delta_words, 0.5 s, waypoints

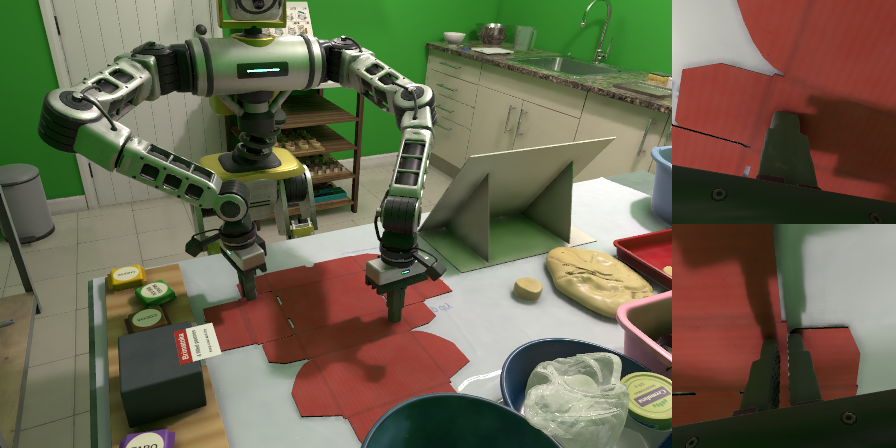R -156 589 776, 8 100 3, -56 2 82, 9. L 133 590 718, 3 100 -8, -87 -1 -49, 0. Base. Camera 606, 2 48 88, 100 -3 0

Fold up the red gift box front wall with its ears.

R right 65 up 27 away 54 tipnear 3 cw 7 tipleft 2 open 43 L left 58 up 20 away 21 tipaway 4 cw 12 tipleft 16 B500500500
